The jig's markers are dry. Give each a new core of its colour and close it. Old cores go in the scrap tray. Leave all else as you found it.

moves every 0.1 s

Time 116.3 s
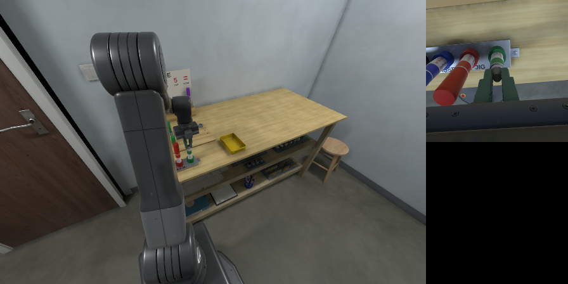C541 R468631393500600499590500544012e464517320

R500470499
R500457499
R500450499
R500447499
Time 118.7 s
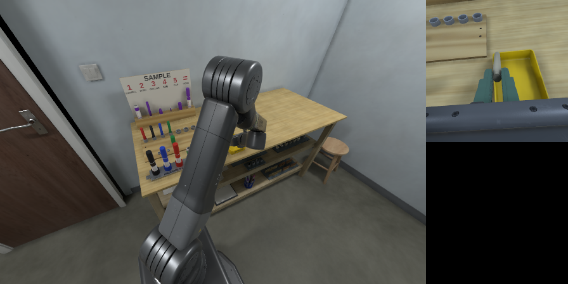C541 R524636417463551578590500543012e509528328

R511510504506500503500
R504504501503500501500
hold
hold
hold
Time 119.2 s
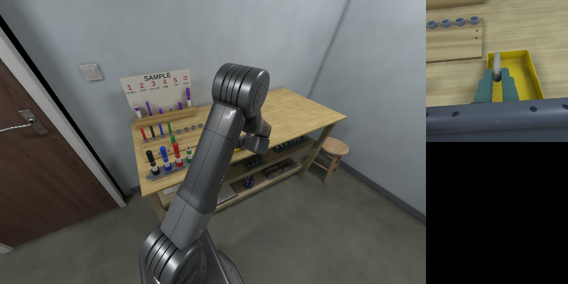C541 R526638418462547580590500543012e514532330

hold
hold
R498499499
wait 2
R499500500
hold
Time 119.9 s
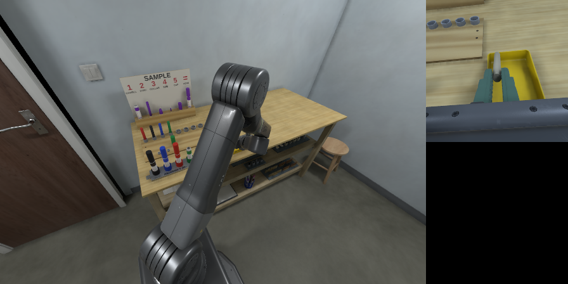C541 R526638418462547580590500543012e514532331

R500504500
R500511500
R500517500
R500518500500499500500
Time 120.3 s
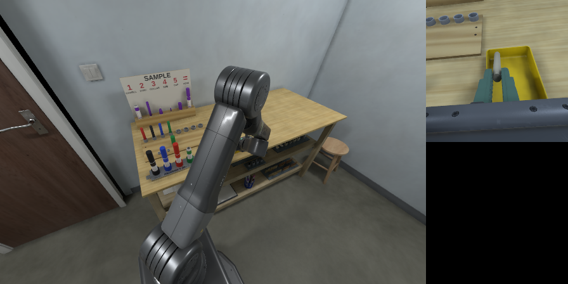C541 R526642419462547580590500543012e516534333

R500513500
hold
R499500499
hold
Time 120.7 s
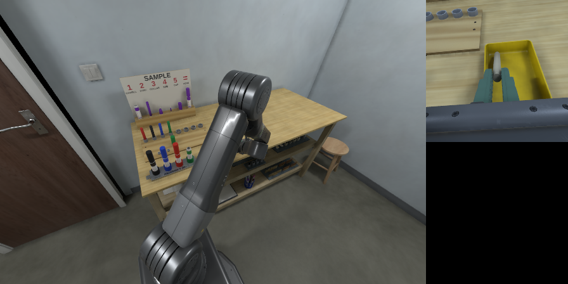C541 R526646419461547579590500544012e518537335

hold
R499500500500500500521
hold
R499499499
hold
R500499499
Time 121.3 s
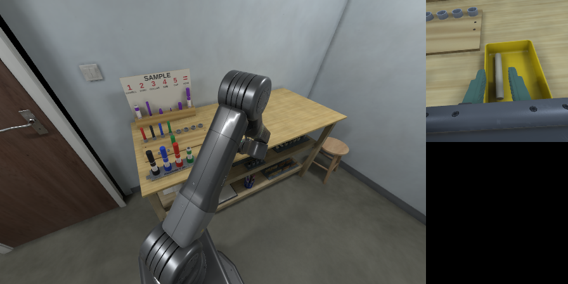C541 R526646419461547579590500544033e517537335

hold
R495499501499500499500
R485497504496500498500
R473495509493500496500
